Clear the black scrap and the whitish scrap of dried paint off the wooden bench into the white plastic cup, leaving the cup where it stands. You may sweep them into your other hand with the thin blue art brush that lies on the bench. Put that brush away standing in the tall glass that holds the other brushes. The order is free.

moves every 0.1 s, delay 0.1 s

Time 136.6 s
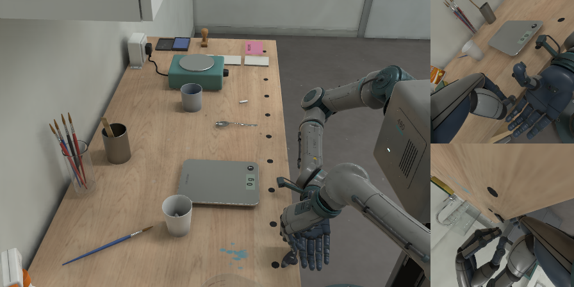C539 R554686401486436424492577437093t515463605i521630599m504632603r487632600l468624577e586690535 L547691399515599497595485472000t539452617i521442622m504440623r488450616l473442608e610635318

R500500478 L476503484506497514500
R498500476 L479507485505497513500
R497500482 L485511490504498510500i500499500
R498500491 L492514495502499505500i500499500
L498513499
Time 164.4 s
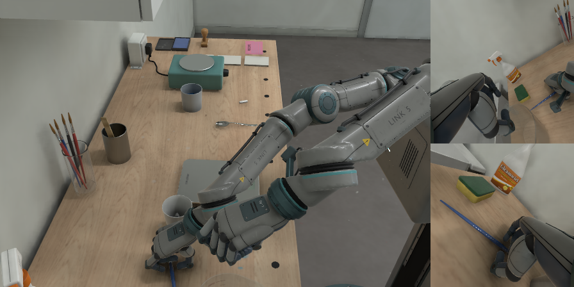C539 R474703388495600499403494478010t517527603i518568605m506537587r492532579l482532570e559637456 L505641354483598496596517521014t518475604i517429605m506464586r492468578l482468571e609578400

hold
Rt500504501i500496500
hold
Ri500496500
Rt500503501i500496500
Ri501496500
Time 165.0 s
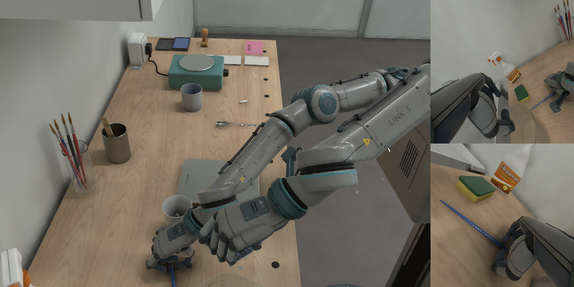C539 R474703388495600499403494478005t517530603i518564605m506537587r492532579l482532570e559637456 L505641354483598496596517521014t518475604i517429605m506464586r492468578l482468571e609578400

Rt501502501i501496500
Rt501497501i501496500
Ri500496499
Ri500495499
Ri500496499
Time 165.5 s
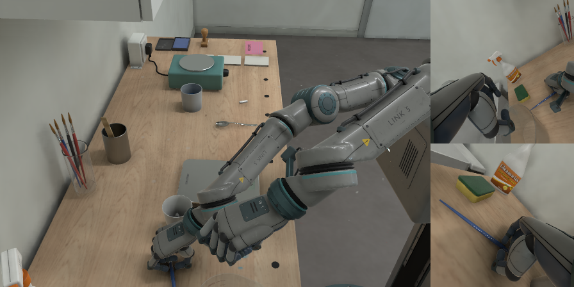C539 R474703388495600499403494478002t517531603i519559604m506537587r492532579l482532570e559638456 L505641354483598496596517521014t518475604i517429605m506464586r492468578l482468571e609578400

Ri501496499
Rt500499502i500499500
Rt500502500i500497498m500499498r500499498l501500499
Rt501506499i501495497m500498496r500499496l501499497
Rt501508499i502493496m500498496l502499496
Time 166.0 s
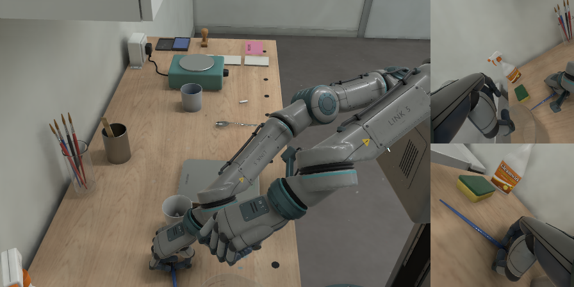C539 R474704388495600499403495478000t517533602i520553602m506536585r492531577l482532569e559638456 L505641354483598496596517521014t518475604i517429605m506464586r492468578l482468571e609578400

Ri501494497m500498496r500499496l502499496
Rt501506498i501493496m500498496r500499496l502500496
Rm500498496r500499496l501499496
Rm500499496r500499496l501499496
Rt500504497m500499496r500499496l501499496
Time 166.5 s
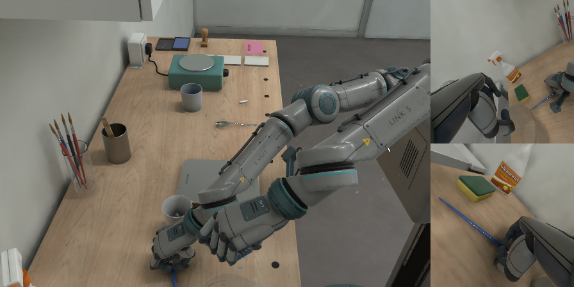C539 R474703388495600499403495478000t518538603i520553602m506533579r492530572l484530562e559637456 L505641354483598496596517521014t518475604i517429605m506464586r492468578l482468571e609578400

Rm500499496r500499496
R499504500m500499496r500499496
R499502500m500499496r500499496l500501499
R499500500
R500495500m500500497r500500496l500501499
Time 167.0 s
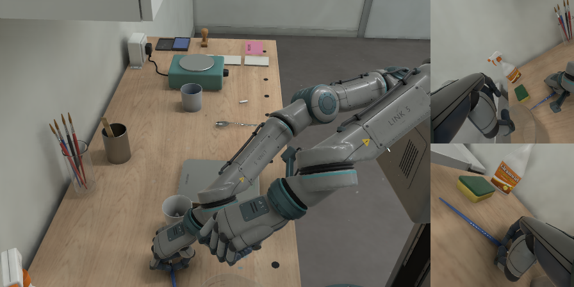C539 R474703388495600499403495478000t518538603i520554602m507532574r492528568l484530559e559637456 L505641354483598496596517521014t518475604i517429605m506464586r492468578l482468571e609578400

R500487500
R500475500
R500467500m500501498r500500497l500500499
R500471500
R500481500
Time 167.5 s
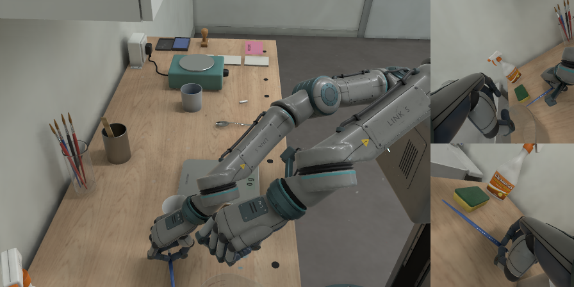C539 R474692388495600499403495478000t518538604i520554603m507532571r492528565l483531557e559632457 L505641354483598496596517521014t518475604i517429605m506464586r492468578l482468571e609578400

R500491500
hold
hold
R496496504503498503500
R492492507506497506500
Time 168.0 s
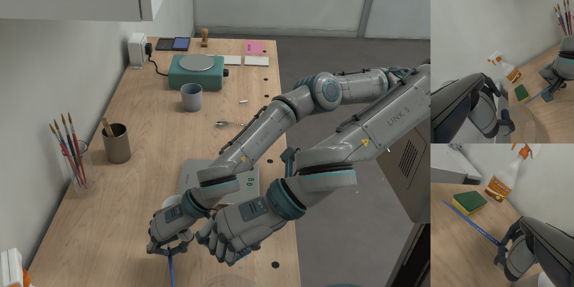C539 R474688388495600499403495478000t518538604i520554603m507533570r492528564l483531556e560630457 L505641354483598496596517521014t518475604i517429605m506464586r492468578l482468571e609578400

R488487510509495508500
R487485512511494510500
R486484514512494511500t499504495
R487484515513494512500
R488485515513494511500
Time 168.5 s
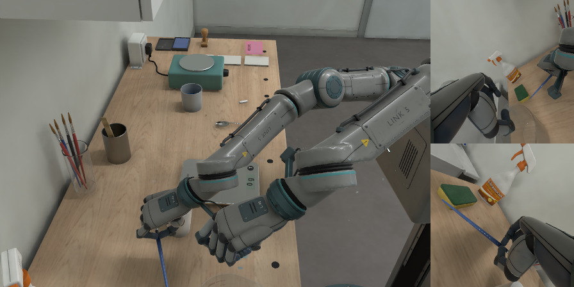C539 R466681395476596517408483466000t518538604i520554603m507533570r492528564l483531556e561626458 L505641354483598496596517521014t518475604i517429605m506464586r492468578l482468571e609578400

R488484515512493511500
R488484515512493511500
R488484515512494512500e500490508
R488484515512494512500
R487484516513493511500
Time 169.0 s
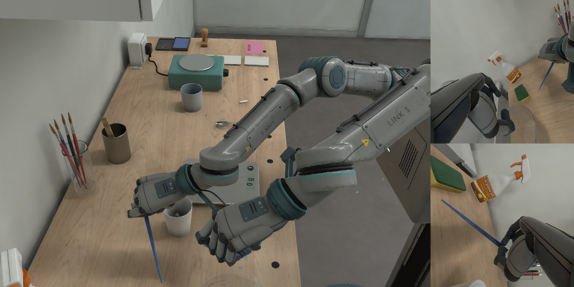C539 R459671404454582534417474450000t518538604i520554603m507533570r492528564l483531556e562620460 L505641354483598496596517521014t518475604i517429605m506464586r492468578l482468571e609578400

R487483516513494511500
R488482516512494511500
R487481517512493511500
R486479519512493511500
R484476521512494511500
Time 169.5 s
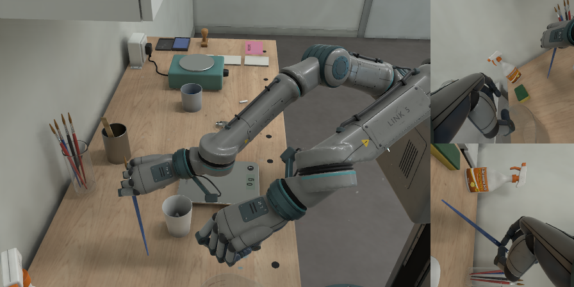C539 R450659415432558544432472432000t518538604i520554603m507533570r492528564l483531556e564613464 L505641354483598496596517521014t518475604i517429605m506464586r492468578l482468571e609578400

R483473523512494512500
R481469525512494512500
R479466527512494511500
R478465529511494511500
R477467529511494510500
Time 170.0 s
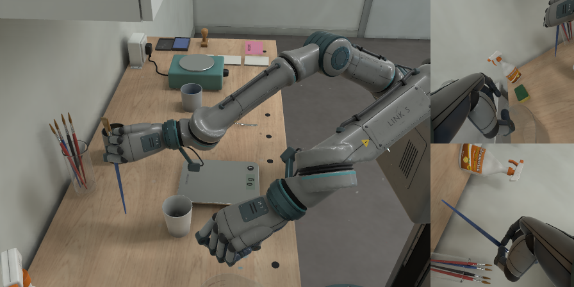C539 R439641429417531546446476419000t518538604i520554603m507533570r492528564l483531556e564608470 L505641354483598496596517521014t518475604i517429605m506464586r492468578l482468571e609578400

R476470529512494510500
R476473530512493511500
R476478529512493512500t498504495i501493496
R476481529512493512500
R478485527511494511500
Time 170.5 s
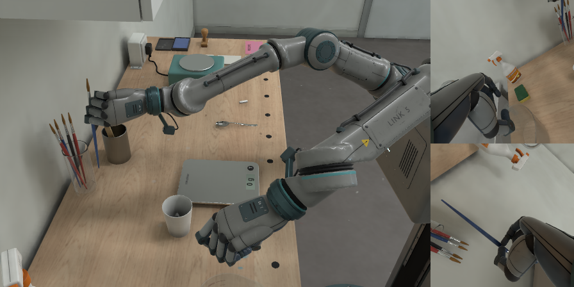C539 R427627443409505540459485410000t518538604i520554603m507533570r492528564l483531556e560611479 L505641354483598496596517521014t518475604i517429605m506464586r492468578l482468571e609578400

R481488523510494509500
R485491518508495508500
R490494514506497506500
R495497507
R499499502
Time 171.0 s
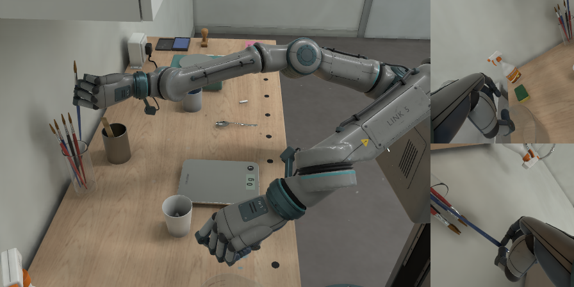C539 R419621453406487532468494405000t517538604i519554603m507533570r492528564l483531556e553624489 L505641354483598496596517521014t518475604i517429605m506464586r492468578l482468571e609578400

hold
hold
hold
hold
R499504499
R498510498500500499500
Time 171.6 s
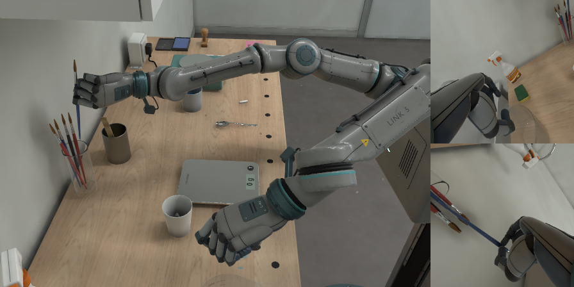C539 R419621453406487532468494405000t517538604i520554603m507533570r492528564l483531556e553624489 L505641354483598496596517521014t518475604i517429605m506464586r492468578l482468571e609578400

R497516498500500498500
R496519499
R497521499
R498524499
R498526500
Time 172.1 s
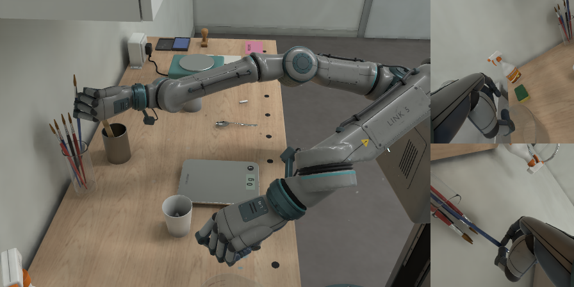C539 R417631452406489532468495405000t517538604i520554603m507533570r492528564l483531556e552629488 L505641354483598496596517521014t518475604i517429605m506464586r492468578l482468571e609578400

R497530500
R497531499
R498531499
R498530499
R498528499
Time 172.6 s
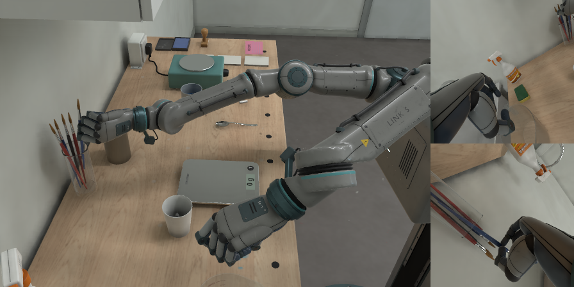C539 R416648452406489532468495405000t517538604i520554603m507533570r492528564l483531556e550640485 L505641354483598496596517521014t518475604i517429605m506464586r492468578l482468571e609578400

R498522499
R498516500
R499511501
R500508500
L500500500
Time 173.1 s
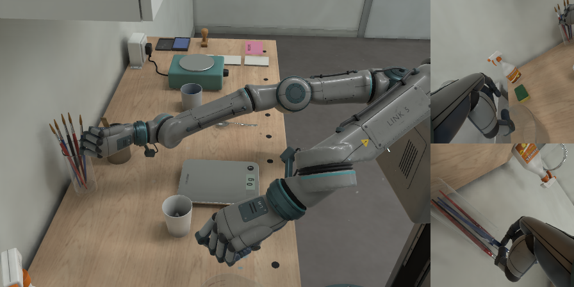C539 R415657452406489532468495405000t517538604i519554603m507533570r492528564l483531556e550646482 L505641354483598496596517521014t518475604i517429605m506464586r492468578l482468571e609578401

hold
hold
Rt500502498i501496498
Rt501500500i500499500r500500501
Rt500497501i500502500r500500501
Rt500495500i499504501r500500499
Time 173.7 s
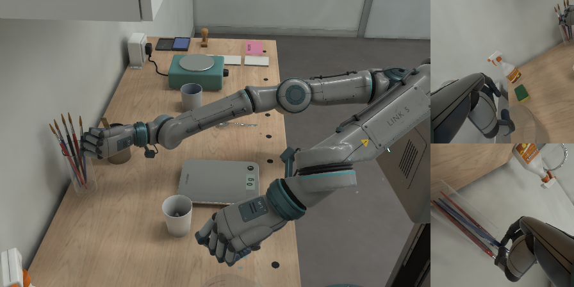C539 R415657452406489532468495405000t518538604i520554604m507533570r492528565l483531556e550647482 L505641354483598496596517521014t518475604i517429605m506464586r492468578l482468571e609578400

Rt499491500i498512502m500500503r500500503l500500502
Rt499487501i498517502m500501510l500500505
Rt499491501m500501507r499502509l499501510
Rt500494501i499507500m500503511l500501507
Rt500498499m500503508r499501505
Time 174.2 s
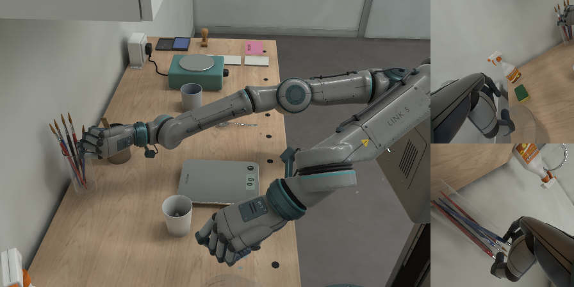C539 R415657452406489532468495405012t517525605i518571606m507533577r492529569l483530561e550647482 L505641354483598496596517521014t518475604i517429605m506464586r492468578l482468571e609578400

Rm499502507r500501503l500501502
Rm499501504r500501503l500501502
Rr500501503l500501502
Rl500501505
hold
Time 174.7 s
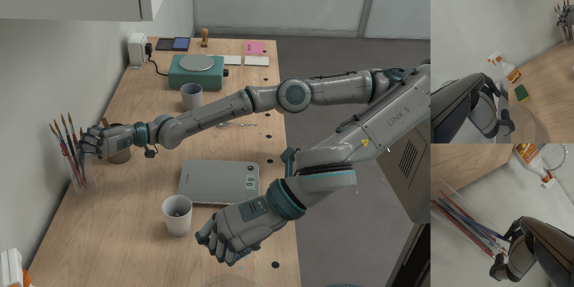C539 R415657452406489532468495405016t517523604i517572606m506536586r492531577l482532567e550647482 L505641354483598496596517521014t518475604i517429605m506464586r492468578l482468571e609578400

R502500499
R508498497e498483519
R515493494l500500501e501472529
R523487492500499500500e503464529
R528480491e507458524
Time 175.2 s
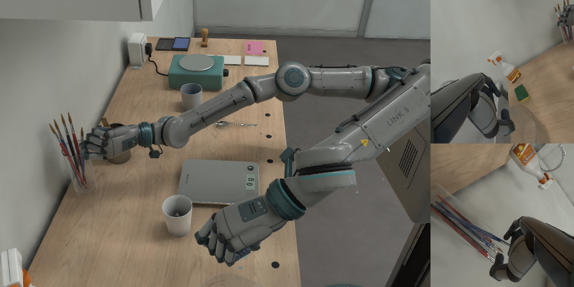C539 R421654450406489532469495405016t517523604i517572606m506536586r492531578l482532570e550636492 L504641354483598496596517521014t518475604i517429605m506464586r492468578l482468571e609578400

R531473490e511457520
R527471491e512462514
R520478494e510473508
R511486497e506485505
hold
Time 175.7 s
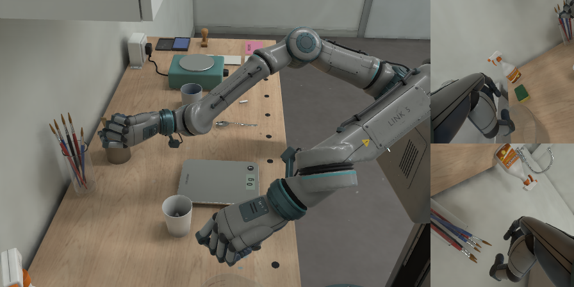C539 R434642446406489531469495405016t517523604i517572606m506536586r492531578l482532570e555620499 L505641354483598496596517521014t518475604i517429605m506464586r492468578l482468571e609578400

hold
hold
hold
R511497502t499492503i499508501
R523494505
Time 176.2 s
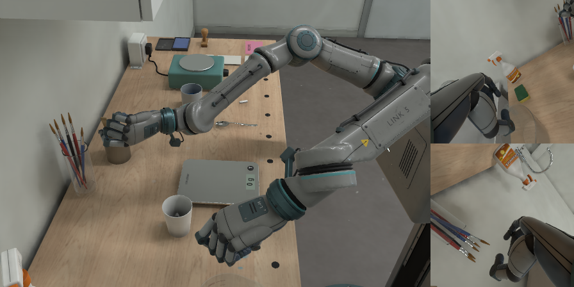C539 R434642446406489531469495405016t517523604i517573606m506536586r492531578l482532570e555619499 L505641354483598496596517521014t518475604i517429605m506464586r492468578l482468571e609578400

R534490510500501500500
R541488511e521473525
R545488512e524475527
R544489511e525477525
R533491509
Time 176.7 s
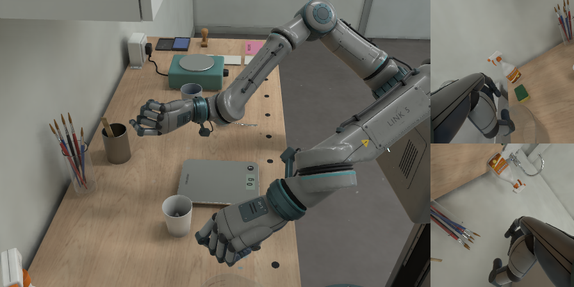C539 R458636451406489532469495405028t516515607i516580607m506536587r492531578l482532570e568604513 L505641354483598496596517521014t518475604i517429605m506464586r492468578l482468571e609578400

R521494506
R510498503
hold
hold
R500499500
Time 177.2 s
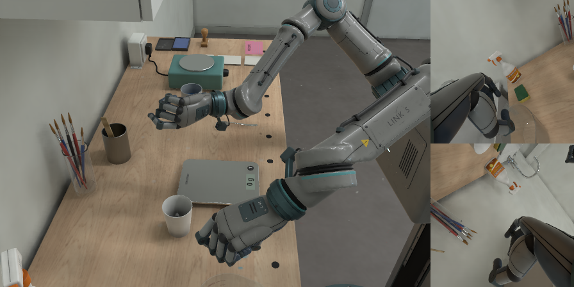C539 R463635453406489532468495405028t516515607i516580607m506536587r492531578l482532570e571601516 L505641354483598496596517521014t518475604i517429605m506464586r492468578l482468571e609578400

hold
hold
hold
hold
hold
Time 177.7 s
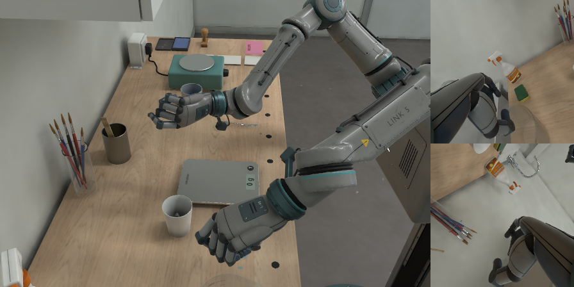C539 R463634453406489532468495405028t516515607i516580607m506536587r492531578l482532570e571601516 L505641354483598496596517521014t518475604i517429605m506464586r492468578l482468571e609578400

hold
hold
hold
hold
hold
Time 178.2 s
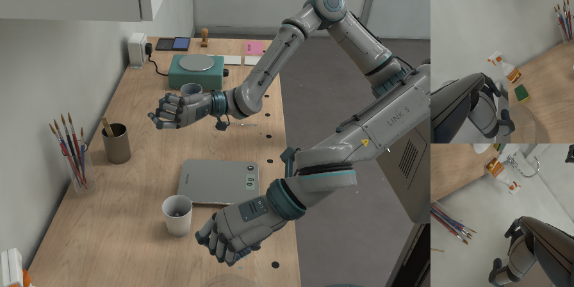C539 R463634453406489532468495405028t516515607i516580607m506536587r492531578l482532570e571601516 L505641354483598496596517521014t518475604i517429605m506464586r492468578l482468571e609578400

done
